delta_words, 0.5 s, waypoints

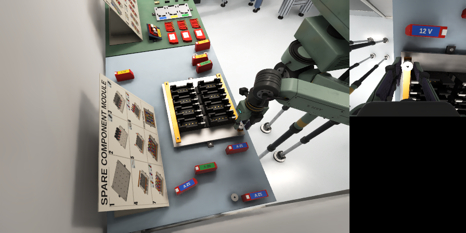R 254 669 337, 0 100 0, -97 0 -24, 30. Base. Camera 1596, -1 87 49, 100 2 0

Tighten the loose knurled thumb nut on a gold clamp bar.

R left 1 down 1 ccw 56 close 10
